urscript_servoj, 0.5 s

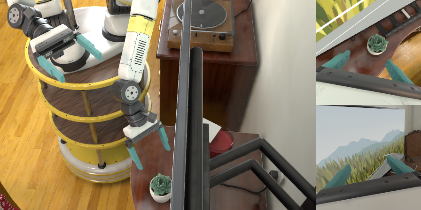R joints 25 -19 -4 138 119 40 40, 542 -283 531, 99 11 -7, 11 -99 0, 110. L joints -20 50 20 93 107 -40 87, 685 -153 130, 50 2 -87, 0 -100 -3, 110. Camera 1188 -537 1146, -51 41 -76, 63 78 0
servoj([0.4336, -0.3297, -0.0764, 2.4086, 2.0754, 0.7013, 0.6975]) # right
rq_move(0) # right
servoj([-0.3541, 0.8788, 0.3422, 1.6210, 1.8632, -0.6935, 1.5227]) # left
rq_move(0) # left

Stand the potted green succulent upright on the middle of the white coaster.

servoj([0.4334, -0.3298, -0.0776, 2.4083, 2.0730, 0.7022, 0.6991]) # right
servoj([-0.3650, 0.9343, 0.3459, 1.5187, 1.8443, -0.6774, 1.4836]) # left
